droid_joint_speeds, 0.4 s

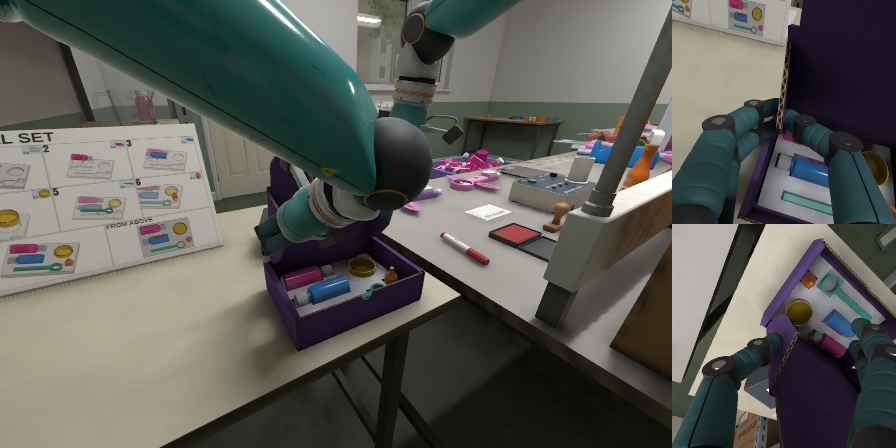R joints 106 53 -122 67 -51 55 62, 592 -276 168, 10 10 -99, -74 68 0, 65, tips 0 -10 146, 12 72 147, -12 74 146. L joints 102 0 -108 65 -127 79 35, 565 -79 133, 75 28 -60, 38 -92 4, 0, tips 0 5 145, 12 -8 146, -12 -9 146. Torso joints 484. Base. Head -20 25. Camera 195 -31 323, 85 -31 -42, -34 -94 0

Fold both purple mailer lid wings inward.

[0.05, 0.06, -0.03, 0.18, -0.05, -0.08, 0.07, 0.51, 0.000, 0.000, 0.000, 0.000, 0.000, 0.000, 0.000, 0.000, 0.000, -0.01, -0.03, -0.04, 0.02, -0.06, 0.04, 0.09, 1.00, 0.000, 0.000, 0.000, 0.000, 0.000, 0.000, 0.000, 0.000, 0.000, 0.000, 0.000, 0.000, 0.000, 0.00, 0.00]
